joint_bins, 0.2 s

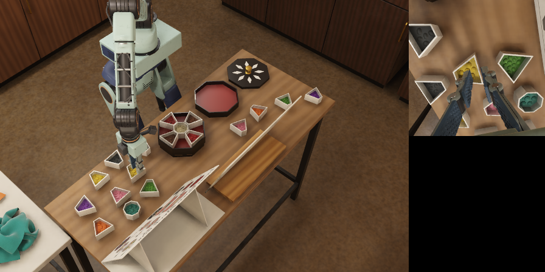R joints 47 43 0 98 1 40 -135, 378 -379 78, 0 1 -100, 100 -7 0, 20. Torso joints 412. Base. Camera 1196 -950 1479, -41 47 -78, 75 66 1

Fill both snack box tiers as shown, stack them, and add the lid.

128 129 128 127 128 127 128 37 128 128 128 128
